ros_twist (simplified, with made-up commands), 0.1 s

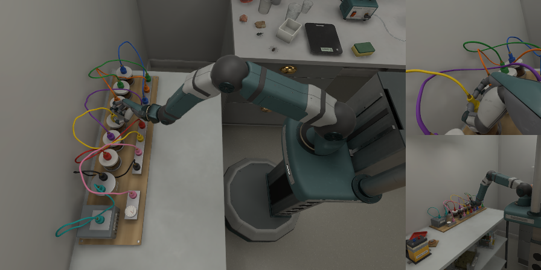R 794 -137 112, 83 40 -38, 43 -90 0, 6, tips 20 32 106, 19 61 108, 6 45 63. Base. Camera 478 358 994, -5 -44 -90, -100 -1 6

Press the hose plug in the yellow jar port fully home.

twist: {linear: {x: -0.154, y: 0.015, z: 0.008}, angular: {x: -0.01, y: 0.02, z: -0.08}}
gripper: {position: 0.018}
thumb: {thumb_x: 0.002, thumb_y: 0.015, thumb_z: 0.002}
index: {index_x: 0.002, index_y: 0.012, index_z: -0.003}
middle: {middle_x: 0.000, middle_y: -0.010, middle_z: 0.020}
cmd_vel: {linear: {x: 0.000, y: 0.000}, angular: {z: 0.00}}
